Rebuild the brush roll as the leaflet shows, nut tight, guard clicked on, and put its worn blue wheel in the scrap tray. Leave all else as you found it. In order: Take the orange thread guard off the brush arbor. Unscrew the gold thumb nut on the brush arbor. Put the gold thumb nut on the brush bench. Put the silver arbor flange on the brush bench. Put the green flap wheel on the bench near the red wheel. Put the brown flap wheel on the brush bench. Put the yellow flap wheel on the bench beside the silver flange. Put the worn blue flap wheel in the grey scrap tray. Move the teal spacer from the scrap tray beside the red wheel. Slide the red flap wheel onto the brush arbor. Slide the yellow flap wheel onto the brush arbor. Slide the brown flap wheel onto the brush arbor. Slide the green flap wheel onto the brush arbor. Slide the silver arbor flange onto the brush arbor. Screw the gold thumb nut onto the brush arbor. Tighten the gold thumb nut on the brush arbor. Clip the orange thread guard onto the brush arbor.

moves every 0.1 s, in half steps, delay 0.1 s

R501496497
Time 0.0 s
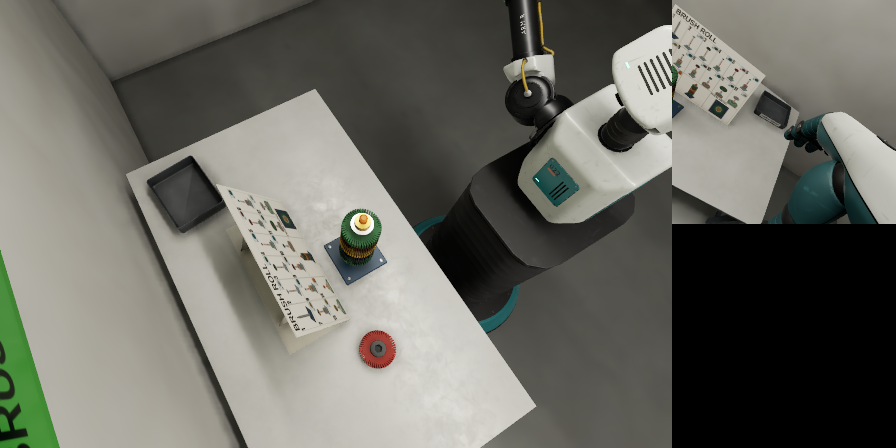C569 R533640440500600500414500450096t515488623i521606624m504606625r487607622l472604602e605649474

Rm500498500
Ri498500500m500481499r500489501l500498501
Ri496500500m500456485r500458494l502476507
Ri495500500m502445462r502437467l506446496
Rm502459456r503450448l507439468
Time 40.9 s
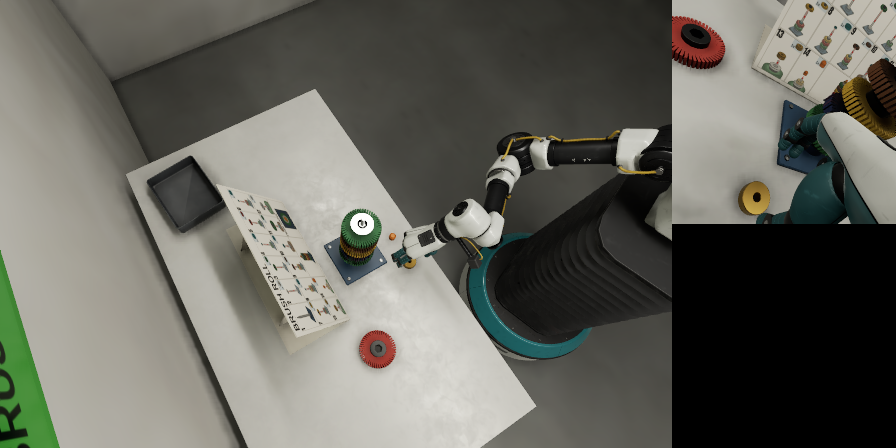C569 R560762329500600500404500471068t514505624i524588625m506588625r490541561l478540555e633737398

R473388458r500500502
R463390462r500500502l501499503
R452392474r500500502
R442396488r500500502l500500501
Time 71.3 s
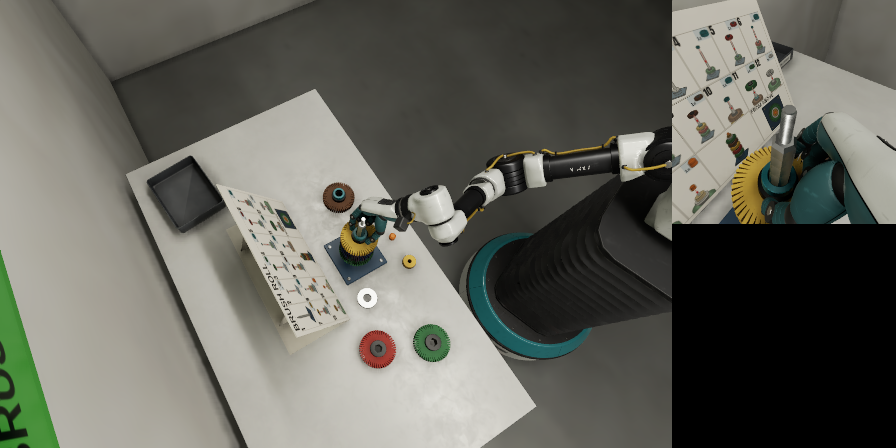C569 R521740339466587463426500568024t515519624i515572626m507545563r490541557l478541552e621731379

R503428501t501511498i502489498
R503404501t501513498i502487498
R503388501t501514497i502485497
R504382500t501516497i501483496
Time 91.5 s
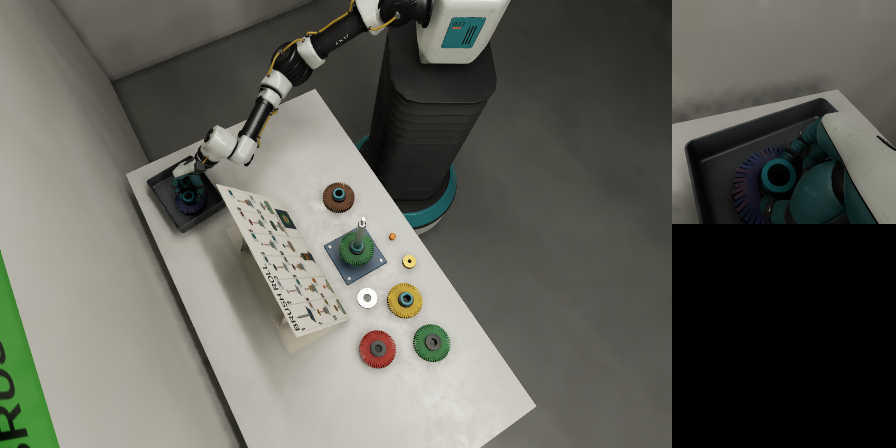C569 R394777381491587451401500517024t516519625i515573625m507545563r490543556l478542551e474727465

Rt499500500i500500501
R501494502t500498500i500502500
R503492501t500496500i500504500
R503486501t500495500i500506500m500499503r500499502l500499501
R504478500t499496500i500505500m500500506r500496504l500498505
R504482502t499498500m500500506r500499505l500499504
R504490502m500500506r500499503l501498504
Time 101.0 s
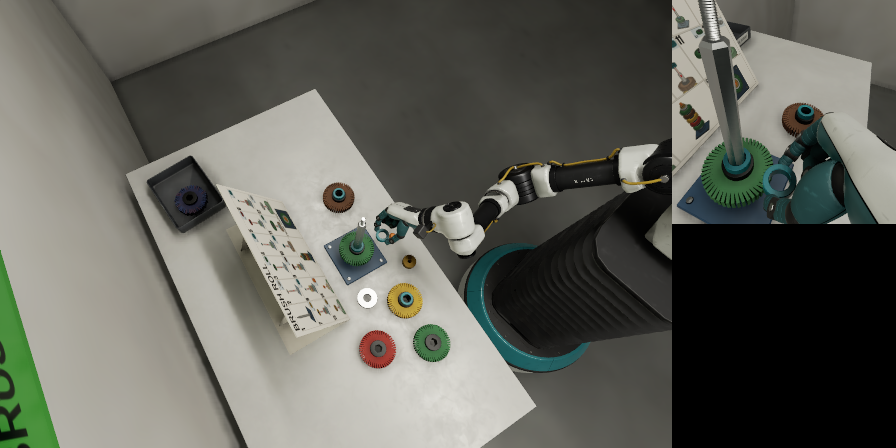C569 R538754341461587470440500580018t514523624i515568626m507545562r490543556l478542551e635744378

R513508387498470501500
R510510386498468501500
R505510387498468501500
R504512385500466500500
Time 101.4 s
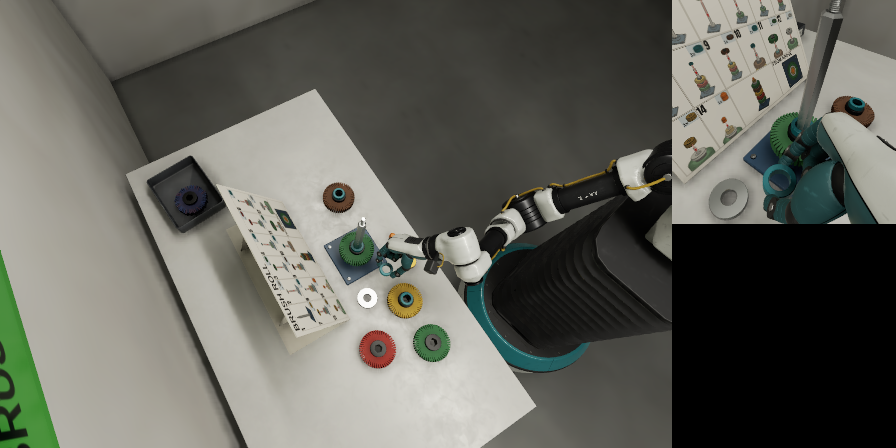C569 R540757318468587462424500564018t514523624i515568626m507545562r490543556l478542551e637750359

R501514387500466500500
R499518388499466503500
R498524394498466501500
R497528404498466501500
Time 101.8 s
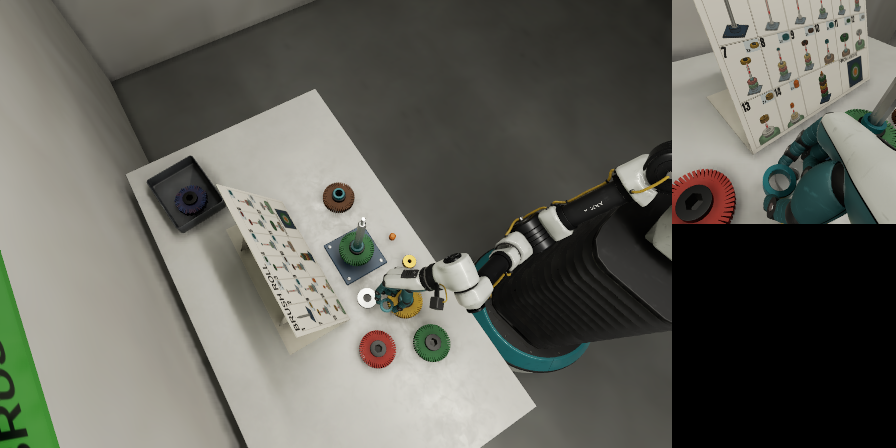C569 R539761294478587456411500545018t514523624i515568626m507545562r490543556l478542551e639749343

R497528433498472501500
R498528463500478500500
R499516487
R501504497498496501500
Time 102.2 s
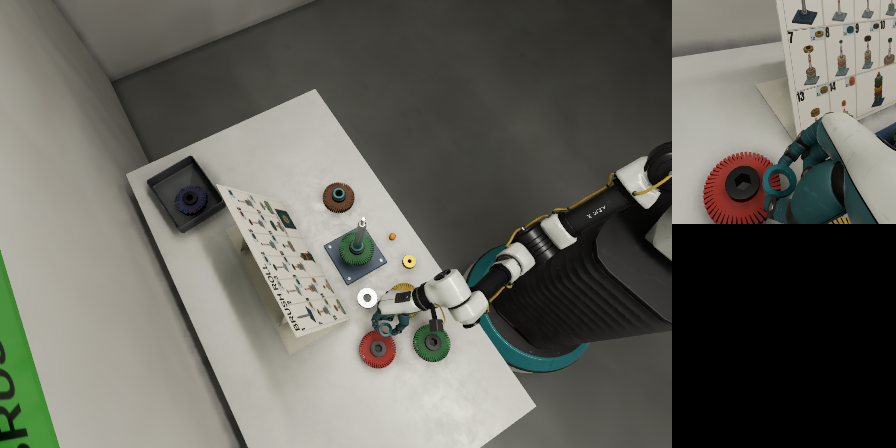C569 R538767282487587452404501527018t514523624i515568626m507545562r490543556l478542551e638747335

hold
hold
hold
R497502485
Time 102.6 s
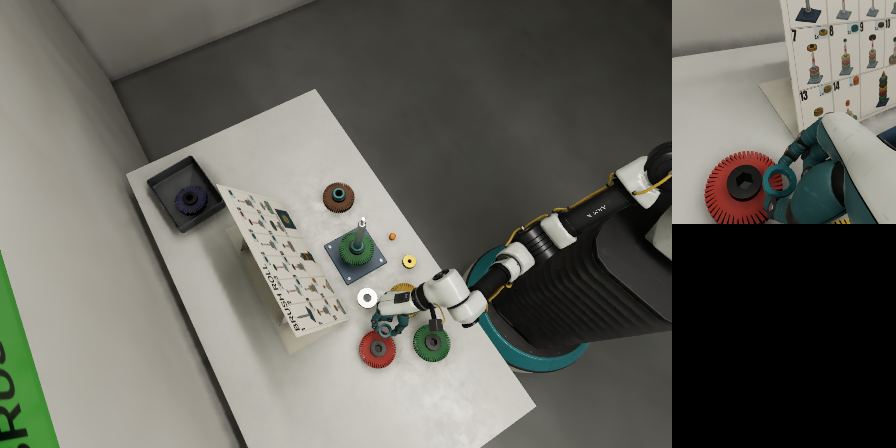C569 R538768282487586452404500527018t514523624i515568626m507545562r490543556l478542551e638747335

R494508468
R489512454
R489514454t503513497
R493514464
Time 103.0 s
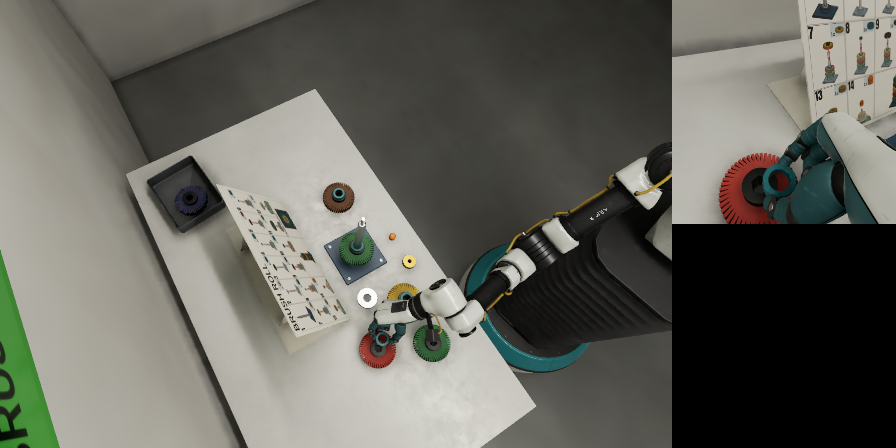C569 R536770275487586452404500527018t514523624i515568626m507545562r490543556l478542551e637744330

R496516476
R499518491
R501518497
R503510501
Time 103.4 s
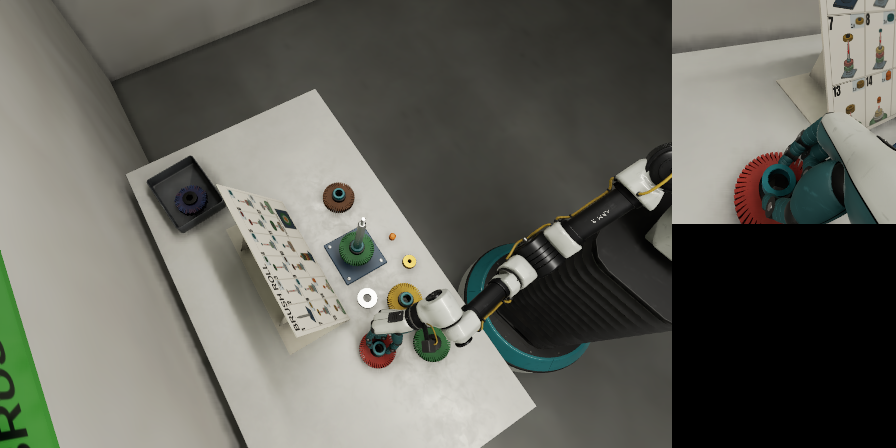C569 R535774271487586452404500527018t516523624i515568626m507545562r490543556l478542551e637741326

hold
R504498500t500513497
hold
hold
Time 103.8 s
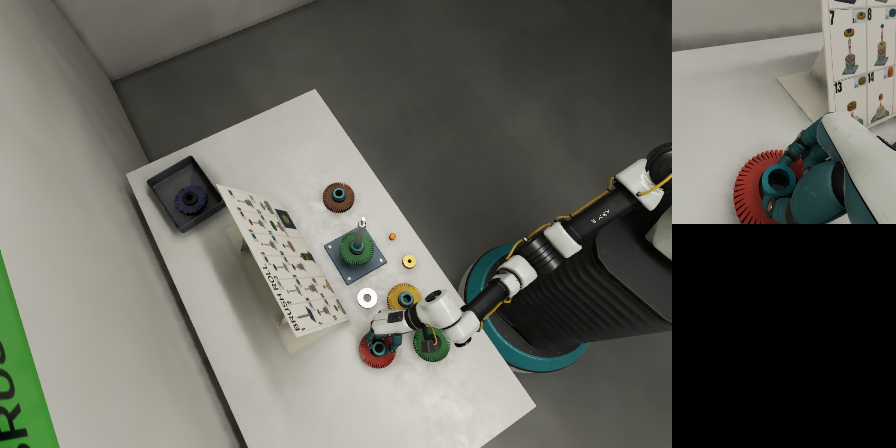C569 R535776271486586451404500527018t515523624i515568626m507545562r490543556l478542551e637741326

hold
R503496501t501510498i502490497
Rt500503499i500496499
Rt500499500i500501500
R503498501t500497500i500503500
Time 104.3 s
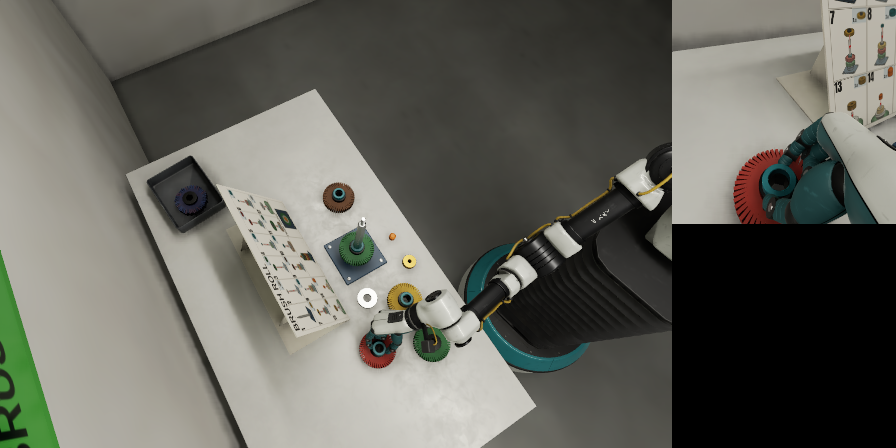C569 R535776271487586452404500527019t515522624i515568625m507545562r490543556l478542551e637741326

R503506501t500496500i500505500
R504514502t500488500i500515500m500499505r500500503l501498503
R506514501t500491500i500516500m500498507r500499504l500499503
Rt500495500i500514499m500499508r500498507l500498505
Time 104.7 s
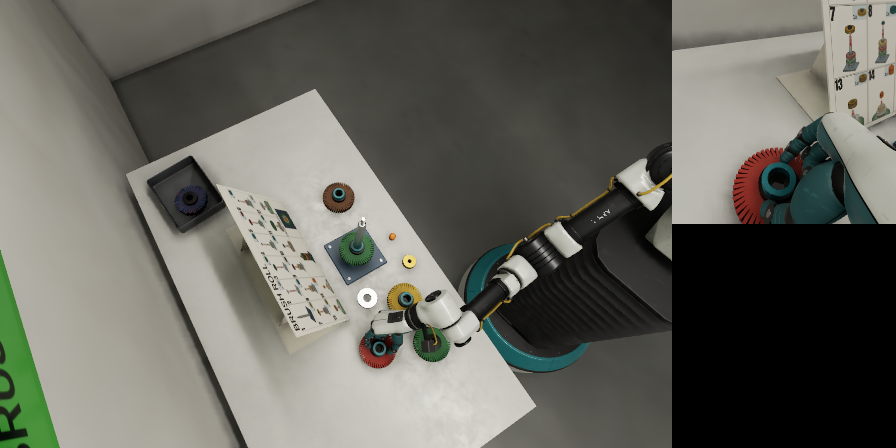C569 R535778271487586452404500527032t515514624i515578626m507544565r490542557l479541553e637742326

Ri500504500m499500506r500499504l500499503
Ri500498500m499500505r500500504
Ri500495500r500500502l501500502
Rt499512500i500488500m500500502r500499503l501499503
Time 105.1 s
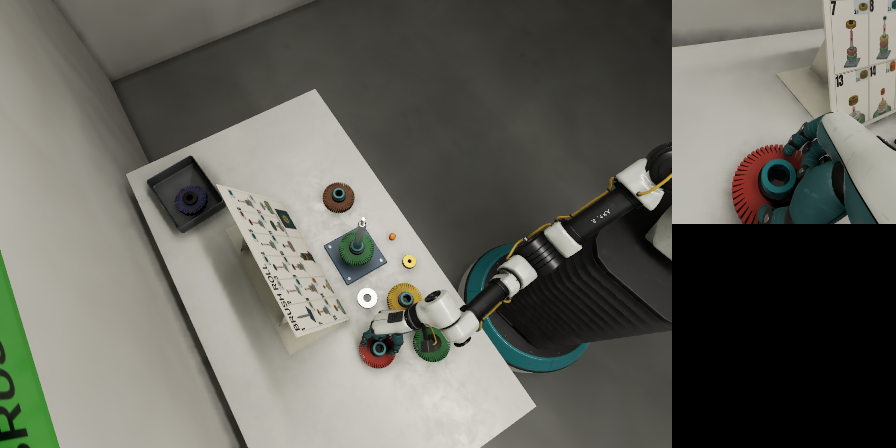C569 R535778271487586451404500527036t515512624i515584625m506543573r490541563l478540557e637742326

Rt500511500i500487500
Ri500488500
Rt499509500i500498500
Rt500504499i501494499m500500499
Rt500511497i501487497m500500497r500500498l500501498
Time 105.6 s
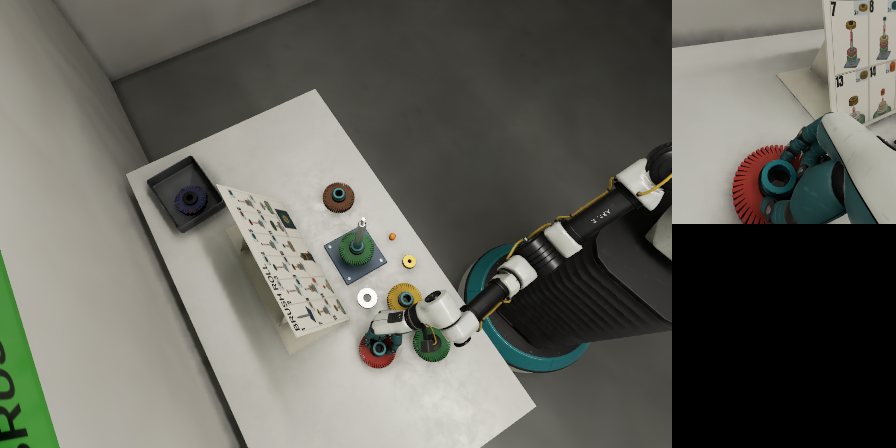C569 R535778271487586451404500527024t516521625i515575626m506543574r490540566l479539559e637742326

Rt500516496i502480496r500500497l501500497
Rt500516496m500500497l501500497
R503494501t500518496i502481496m500500497r500500497l501501497
R503490501m500500497r500500497l501500497
R503480501t501516497i502484497m500500497l500500498
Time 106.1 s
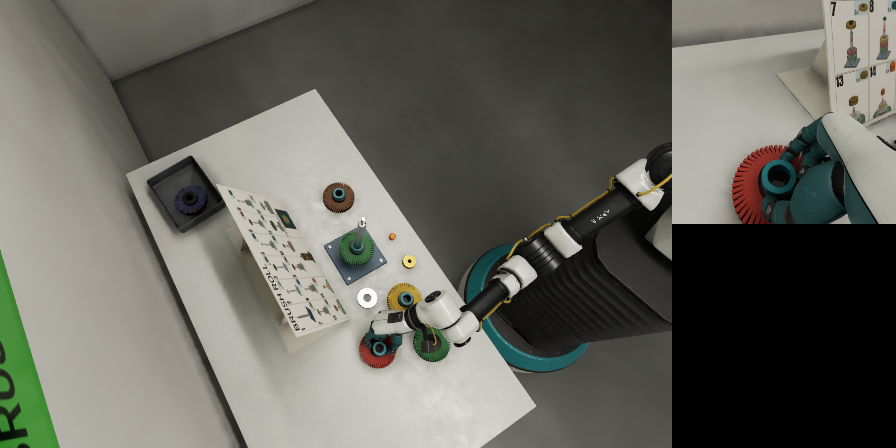C569 R535778271486586452404500527022t516521624i515573625m506543570r490540562l479539556e637742326

R502466499t501510498i502490498m500500497r500500497l500500498
R502466499t501508499i501492499m500500497l500501498
R503476501m500500497r500501497
Rt502510498i501489498l500501499
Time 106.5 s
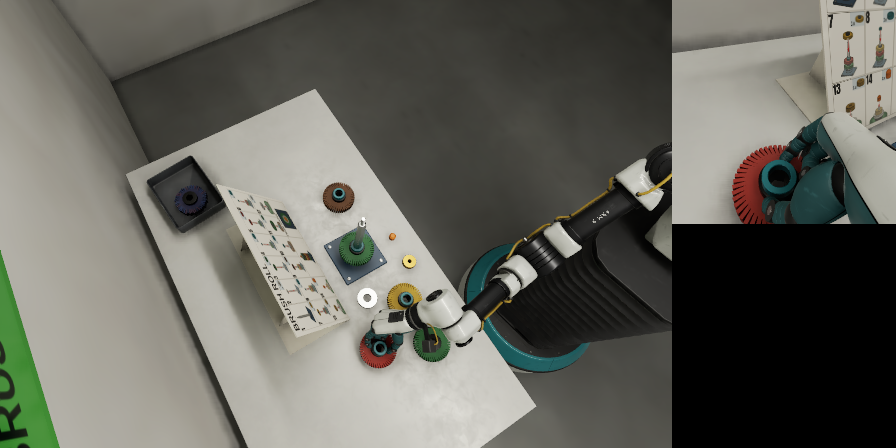C569 R535774271486586452404500527023t515520624i515574625m506543566r491540559l479540553e637742326

Rt502512498i502487498m500501498l500501499
Rt502514497i502485497r499501499
R501492502t502517496i502483496m500501499l500501499
R499476513500496500500t502519496i502481496r499501499
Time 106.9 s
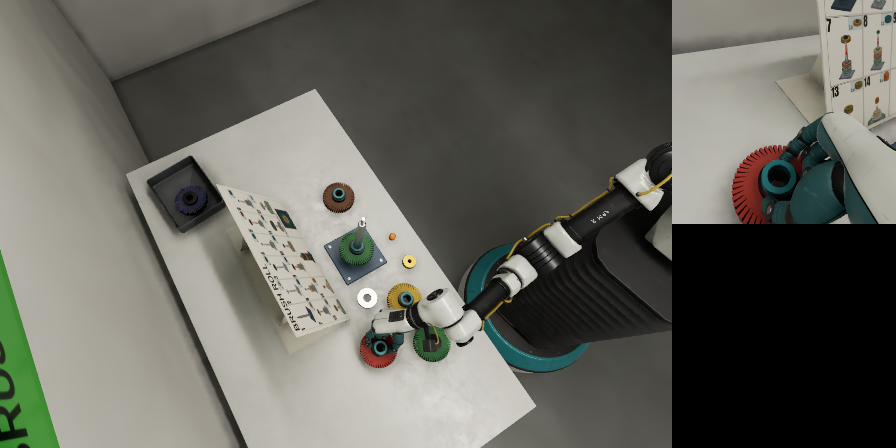C569 R535773271487586452404500527023t515520624i515573625m506544563r490541557l479541552e637742326

R496456527500494500500r500502499
R494430542500490500500
R492410550500488500500
R492394553500488500500
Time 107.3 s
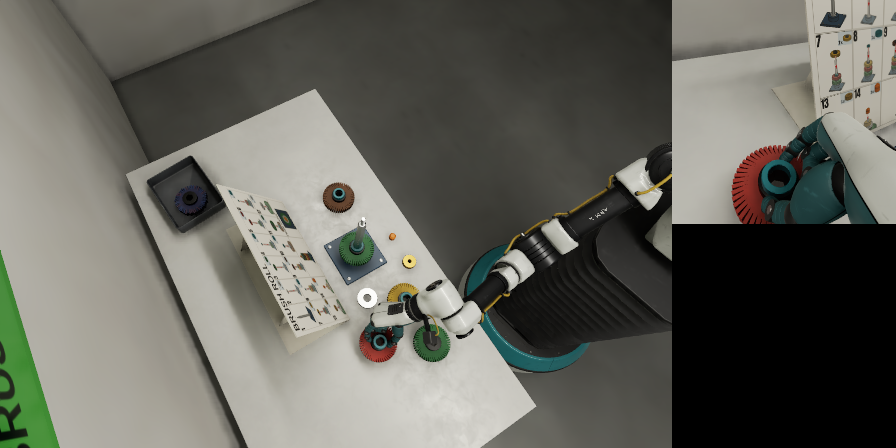C569 R534766276489586451403500523023t516521624i515573626m506545563r490543556l478542551e635742330

R492392550500490500500
R491390549500490500500
R492392550500490500500
R492392553500492500500
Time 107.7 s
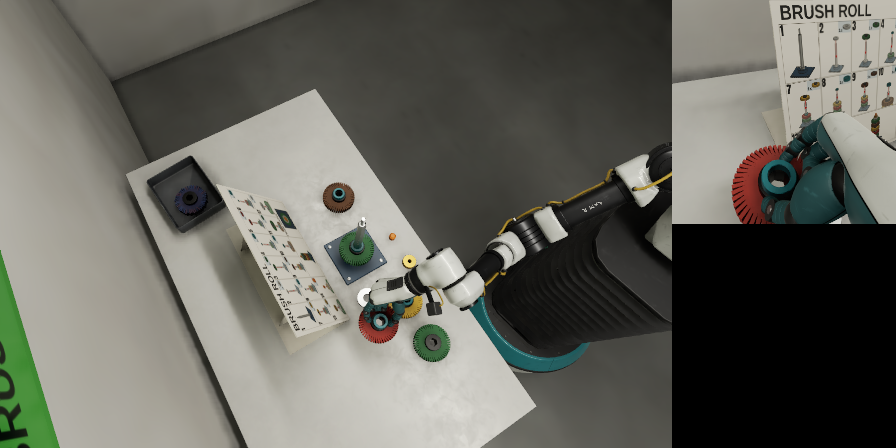C569 R532746286492586450401500516023t516521624i515573626m506545563r490543556l478542551e628738338

R491394556500492500500
R490398559500494500500
R489402564502494499500
R488404570
